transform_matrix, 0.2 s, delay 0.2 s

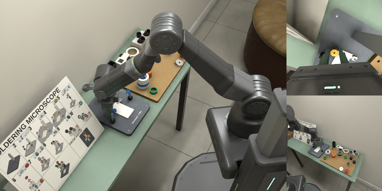R 245 541 27, 0 0 -100, 99 -13 0, 30. Base. Camera -688 505 1236, 63 -8 -77, -13 -99 -1
matrix: 0.133 0.991 0.001 0.245 0.991 -0.133 -0.002 0.541 -0.001 0.002 -1.000 0.027; gripper: 0.030
base: 0.000 0.000 0.000

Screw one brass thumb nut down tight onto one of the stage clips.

matrix: 0.343 0.939 0.001 0.245 0.939 -0.343 -0.003 0.541 -0.003 0.002 -1.000 0.026; gripper: 0.021
